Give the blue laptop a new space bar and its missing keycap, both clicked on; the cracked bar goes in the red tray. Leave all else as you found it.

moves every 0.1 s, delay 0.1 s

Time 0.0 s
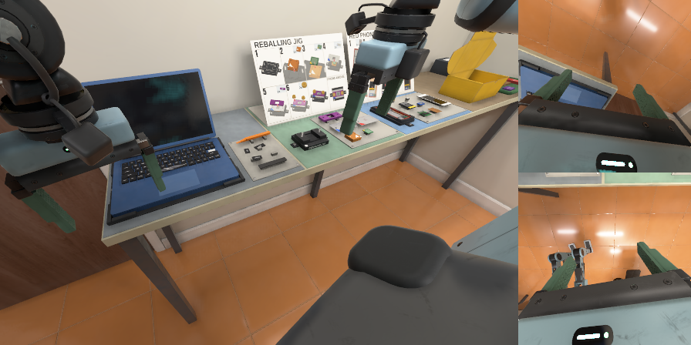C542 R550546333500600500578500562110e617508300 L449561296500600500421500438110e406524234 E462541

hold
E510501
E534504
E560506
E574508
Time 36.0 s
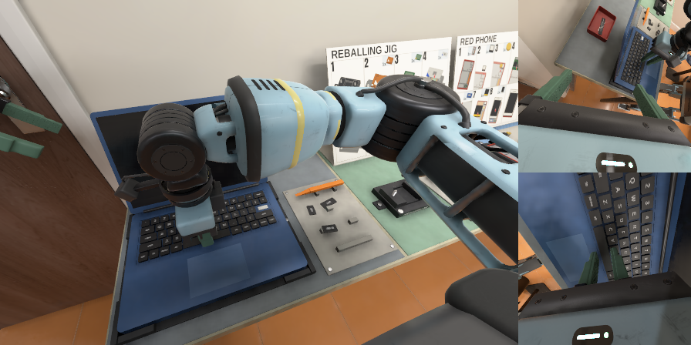C544 R475589296500600500468500595023e551536312 L409553323567571522547482414110e377531235 E481544

R500500500500500500477
hold
hold
hold
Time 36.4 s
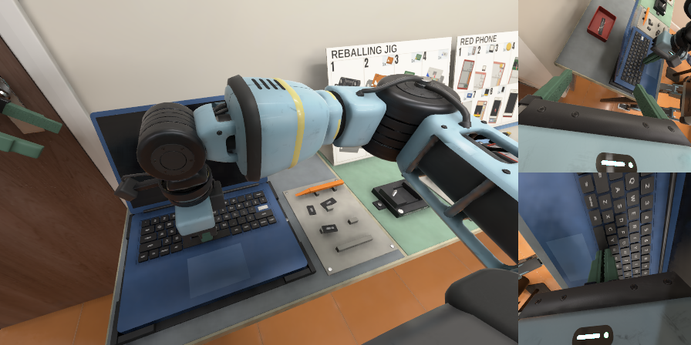C544 R475589296500600500468500595000e551536312 L409553323567571522547482414110e377531235 E481544

R500501500
R500505500
R500510500
R500512500
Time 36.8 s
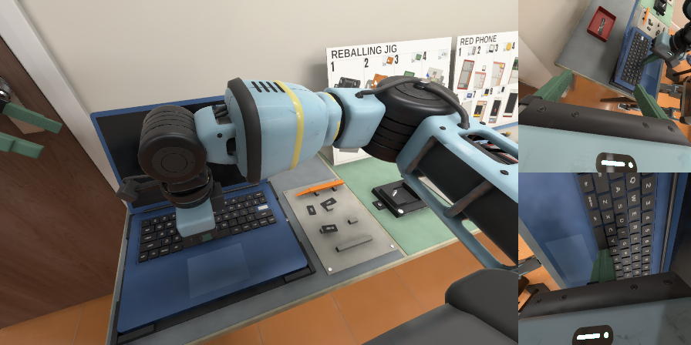C544 R475592296500600500468500595000e551538312 L409553323567571522547482414110e377531235 E481544

R500511500
R500512500
hold
hold
R500500500e500497500
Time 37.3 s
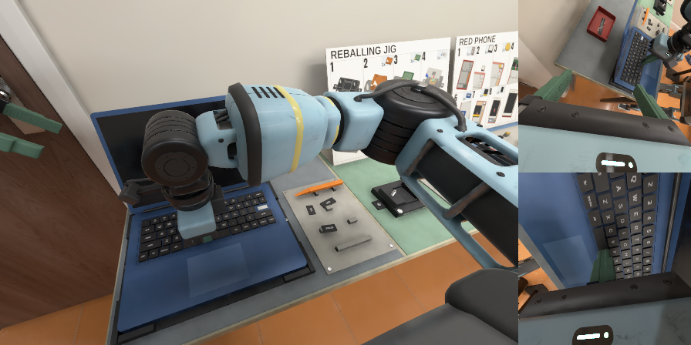C544 R475592296499600500468499595000e550538313 L409553323567571522547482414110e377531236 E481544

R502489500499499499540e500490499
R511479501500493500540
R523476502500485501540
R536486504500477500527
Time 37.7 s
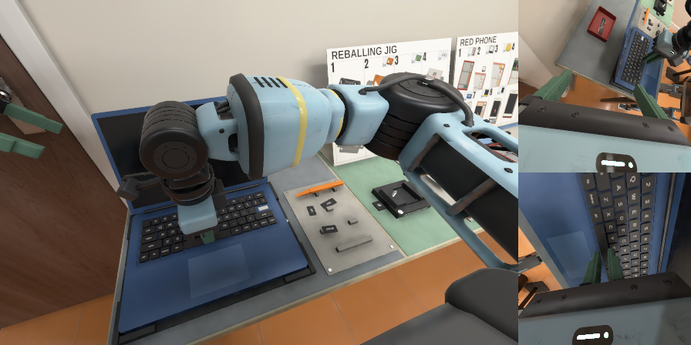C544 R477588296500600500464500593020e553535312 L409553323567571522547482414110e377531235 E481544

R544497505499472499500
R548502505499470499500
R549502505500469500500
R548502505500469500500e549502493
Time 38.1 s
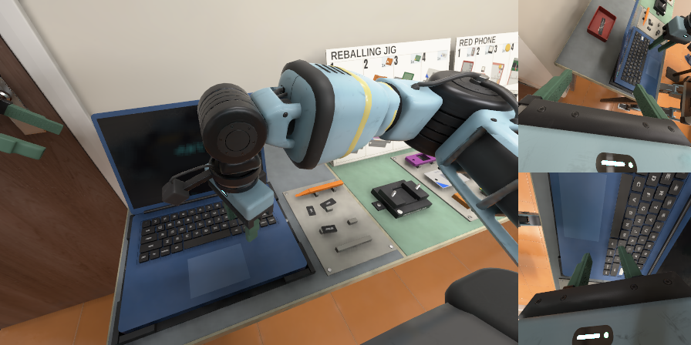C544 R498585298500600500427500568047e576537313 L409554323567571522547482414110e377531235 E481544

R548502505500469499500
R548502506500469499500
R548503506499470499500
R546502505499471499500
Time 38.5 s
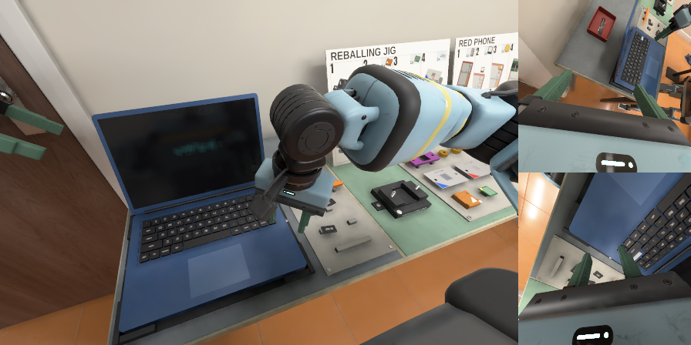C544 R519586301500600500404500527047e598539307 L409554323567571522547482414110e377531235 E481544

R542501504500473500500
R532501503500479500500
R521502502500486500500
R510501502500493499500
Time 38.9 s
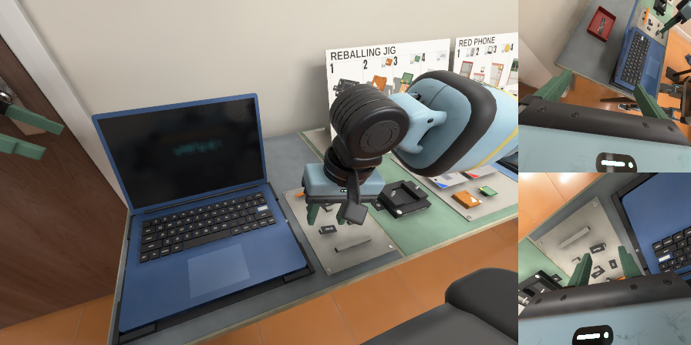C544 R534587302500600500400500495047e611541300 L409554323567571522547482414110e377531236 E481544

R503500501
hold
hold
R500507499500499500489
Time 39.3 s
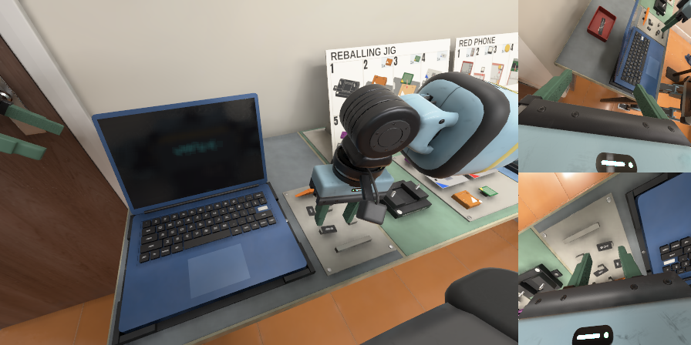C544 R537587303500600500401500488047e613541299 L409554323567571522547482414110e377531235 E481544

R500514498500497500500
R500516498500497500500
R500513499
R500511500500499500500
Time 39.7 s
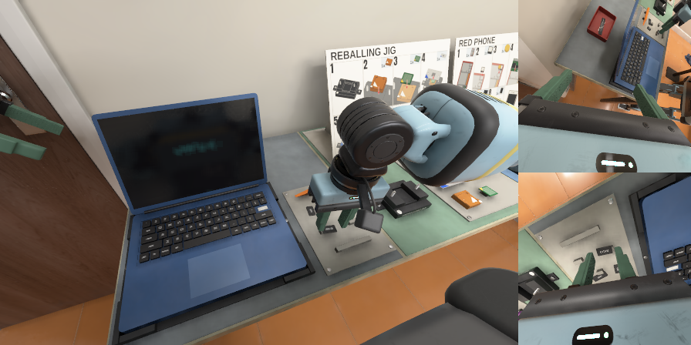C544 R537592302500600500401500485036e613544299 L409554323567571522547482414110e377531235 E481544

R500510500
R500506500
hold
hold
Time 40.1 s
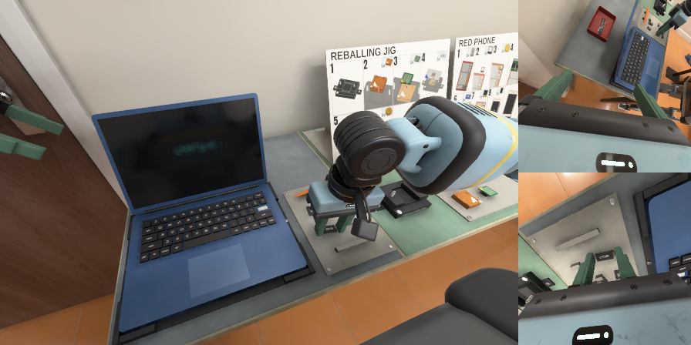C544 R537596302500600500401500484036e613545298 L409554323567571522547482414110e377531235 E481544

R500500500500500500463
hold
hold
hold
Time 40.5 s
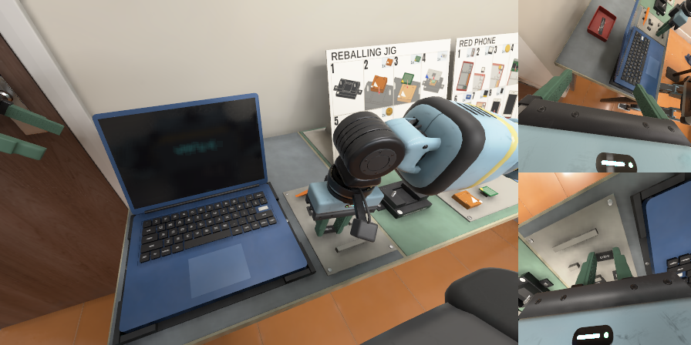C544 R536596302500600500401500484030e613545299 L409554323567571522547482414110e377531236 E481544

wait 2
R503489500e501491500
R502478501500502500500
R499468502501508500500
R494460504502516500500
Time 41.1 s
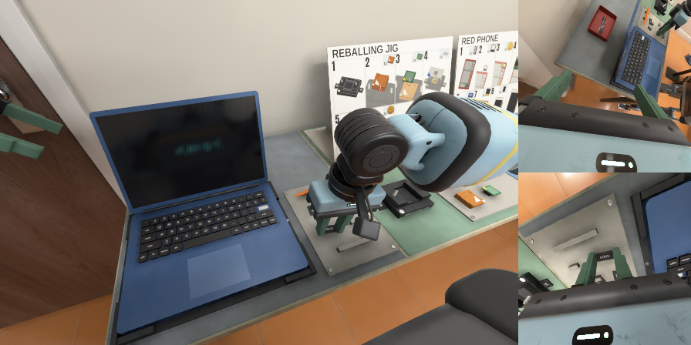C544 R536594301500600497401500485030e613542297 L409553322567571522547481414110e377530234 E481544

R500503495499500500500
hold
hold
hold
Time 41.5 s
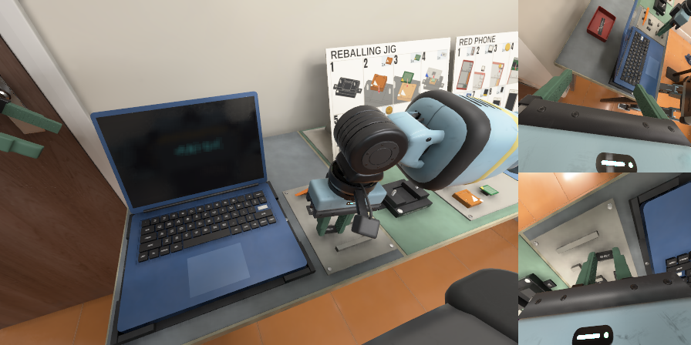C544 R536594301500600497401500486029e613543298 L409553322567571522547482414110e377531235 E481544

hold
R501489500
R500479501500501500500
R496478501500507500500
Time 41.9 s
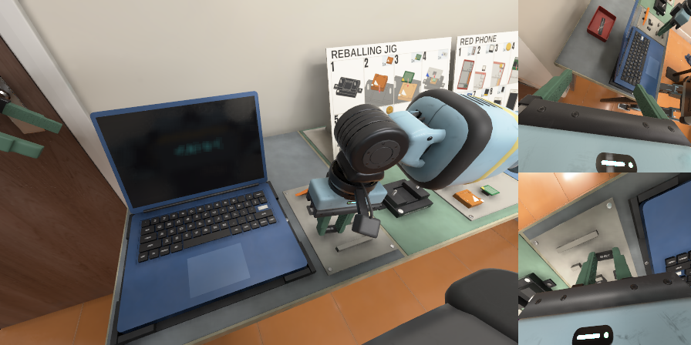C544 R536590301500600498401500486029e613541299 L409553323567571522547482414110e377531235 E481544

R492482503500515500500
R490489504500523500500
R489495504500528500500e491495506
R489499505500530500500e489495506
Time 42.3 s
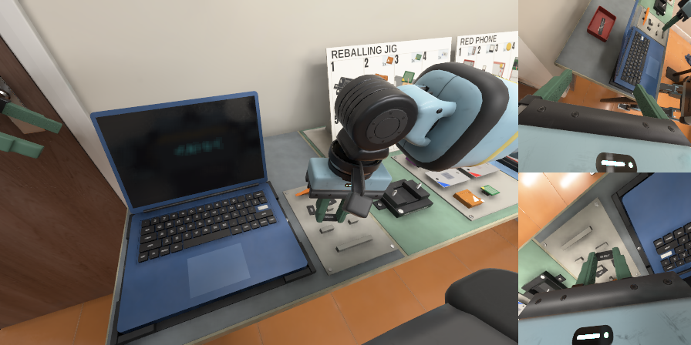C544 R533584302499600498401500513029e609538301 L409553323567571522547482414110e377531235 E481544

R488501505500530500500e490497506
R488501505500530500500e489498506
R488501505501530500500e488498506
R488501505501530500500e491497505
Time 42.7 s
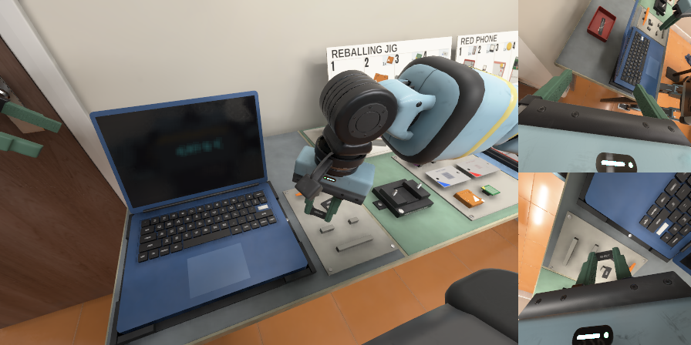C544 R528584304499600498414500550029e605537303 L409552323567571522547482414110e377531235 E481544

R488501505500530500500
R489502505500531500500
R488502505500531500500
R488500505501530501500
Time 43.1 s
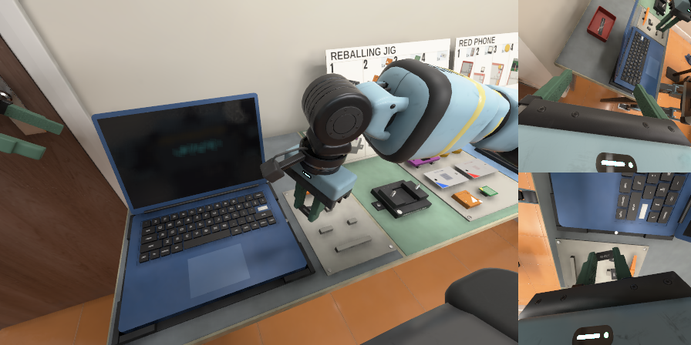C544 R523585307499600499450500587029e599538306 L409554323567571522547482414110e377531235 E481544

R488500505501530501500e489495504
R488501505500530500500
R488501505500530500500
R488501505500530500500
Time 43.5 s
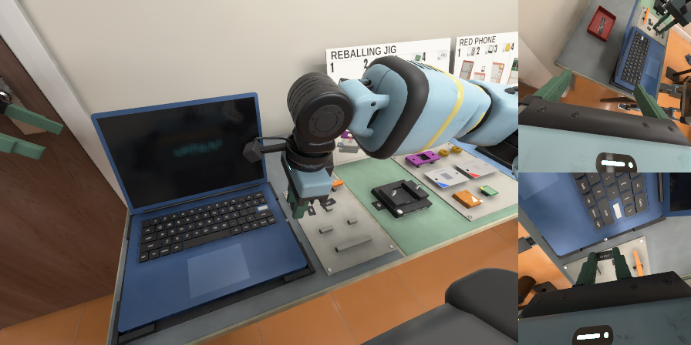C544 R517585309499600500494500600029e594536308 L409553323567571522547482414110e377531235 E481544

R489501505500530500500
R489501505500530500500e487497504
R488501505500531500500e490494503
R488501505500530501500
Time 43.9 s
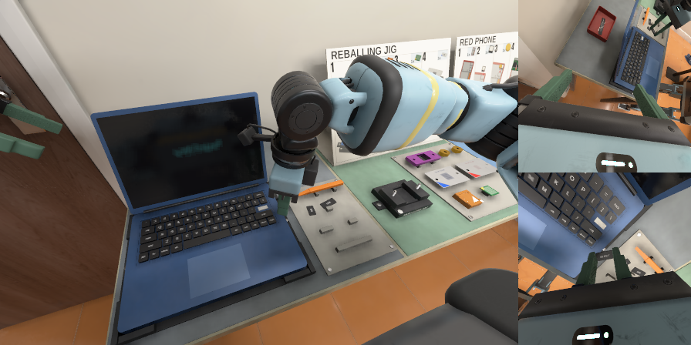C544 R512585311500600501539500592029e589534310 L409553322567571522547482414110e377530235 E481544

R488500505500530501500
R489502504499530500500
R488501505500530500500
R488501505500528500500e487498503
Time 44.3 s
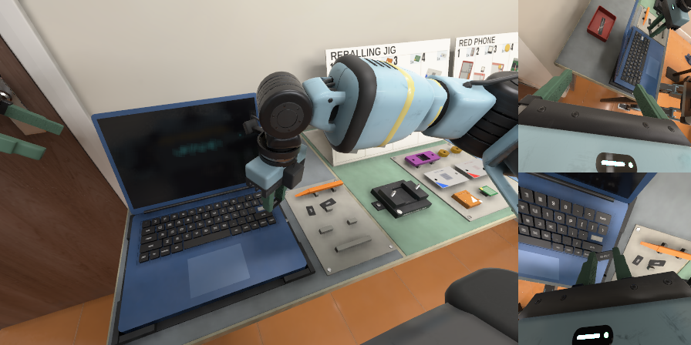C544 R507586313500600500576500565029e583535311 L409554323567571522547482414110e377531235 E481544

R490501504500526500500e489496502
R493500503500520500500e492496501
R495499503501513501500
R498501501500507500500
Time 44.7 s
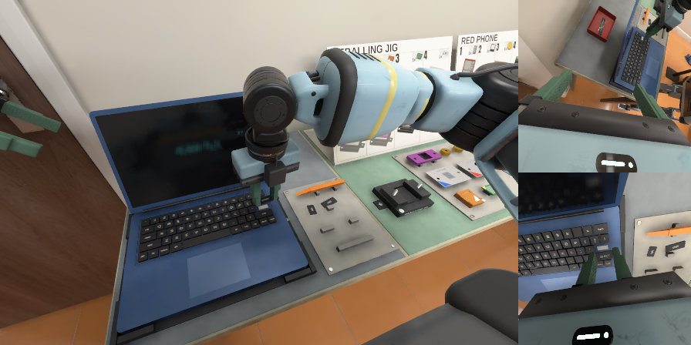C544 R503586315500600500593500536029e580533312 L409552323567571522547482414110e377531235 E481544

hold
R500500500500500500500
hold
R500501500
R499507500
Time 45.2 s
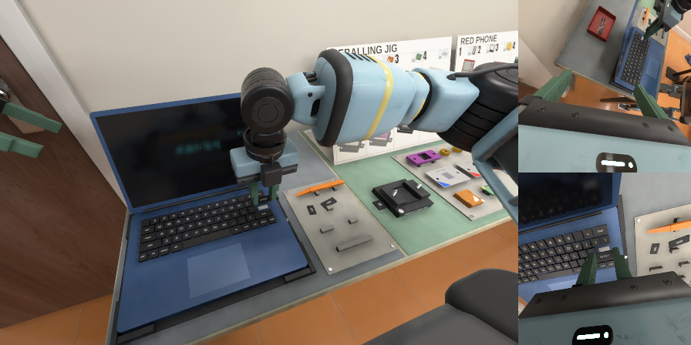C544 R503586315500600500595500532029e580533312 L409553323567571522547482414110e377531235 E481544

R499512500
R500513500
R500511500
R500506500
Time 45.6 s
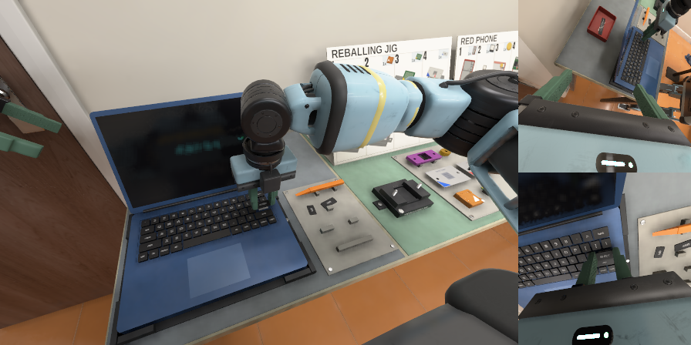C544 R502591315500600500595500532029e579536312 L409553323567571522547482414110e377531235 E481544

R500502500500500500510
R500500500500500500508
hold
hold
